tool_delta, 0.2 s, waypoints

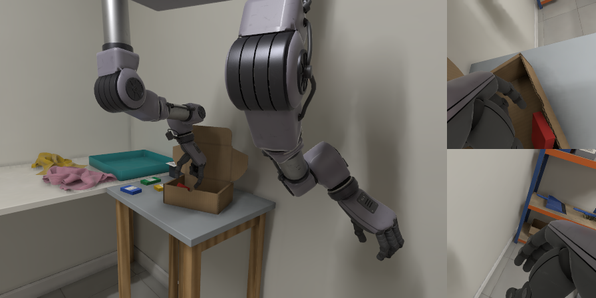R 355 305 560, 25 94 25, 73 -1 -68, 31, tips 15 24 124, 23 70 125, 5 70 125, -13 70 121, -33 71 109. L -117 297 934, -31 95 9, -93 -32 18, 42, tips 15 -7 124, 24 -85 125, 5 -44 74, -11 -40 66, -27 -37 59. Base. Camera 391, 1 19 98, 100 -4 0

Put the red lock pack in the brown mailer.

R500500500t500501500i500500500m500500500r500500500l500499500 L500501522500500500499t500499500i500500500m500500500r500500500l500500500 B500500500
